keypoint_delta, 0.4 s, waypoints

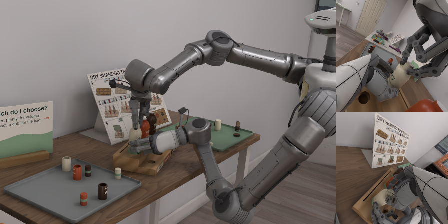R -74 498 1508, 0 100 -1, 11 1 99, 17, tips 16 33 134, 26 67 135, 6 65 135, -11 46 60. L -70 571 1504, -83 37 41, 44 0 90, 37, tips 14 -24 134, 26 -76 135, 7 -77 135, -11 -46 60. Base. Camera 1497, 2 28 96, 100 -7 0

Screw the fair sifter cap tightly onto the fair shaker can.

R501500499498500516504500485t501530488i496483494m500487494r500499501 L499500501494500487507500513t499465488i497517495m499515495r500500500 B500500500
